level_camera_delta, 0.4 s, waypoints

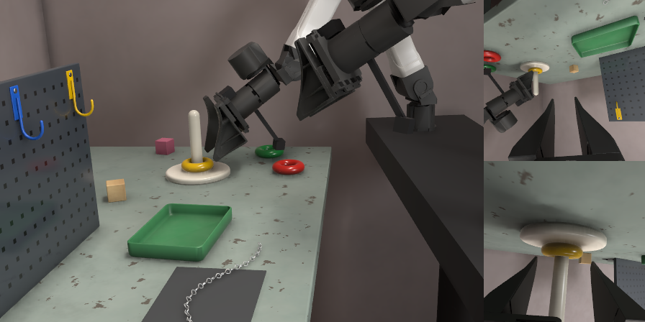R -75 319 1187, -80 55 -24, 29 0 -96, 75. L 94 175 860, -70 53 48, -57 0 -82, 29. Camera 1168, -1 28 96, 100 5 0

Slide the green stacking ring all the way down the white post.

R560473543500513497499 L500500500500500500500
